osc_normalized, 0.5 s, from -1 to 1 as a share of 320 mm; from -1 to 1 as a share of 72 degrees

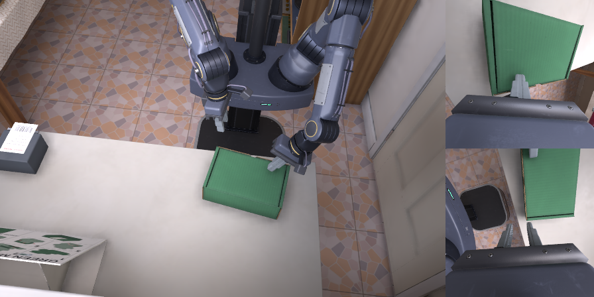R 402 -85 936, 3 17 -99, 99 -17 0, 30. L 481 82 851, 1 -43 -90, -19 -89 42, 0. Base. Camera 1084 -56 1790, -57 -2 -82, -11 99 5

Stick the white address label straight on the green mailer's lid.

[0.000, 0.000, 0.000, 0.000, 0.000, 0.000, 0.46, 0.054, 0.136, 0.180, -0.053, -0.014, -0.004, 0.45, 0.000, 0.000, 0.000]
